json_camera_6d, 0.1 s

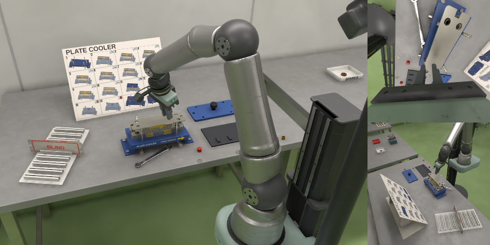R -59 -30 1273, 12 66 74, -66 -50 56, 16. Camera 856, 2 -82 -57
{"arm": {"position": [-0.059, -0.030, 1.273], "rotation": [-0.738, 0.562, -0.373, -0.663, -0.502, 0.555], "gripper": 0.016}}

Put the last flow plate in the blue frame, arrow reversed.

{"arm": {"position": [-0.059, -0.020, 1.259], "rotation": [-0.480, 0.787, -0.387, -0.856, -0.322, 0.405], "gripper": 0.016}}
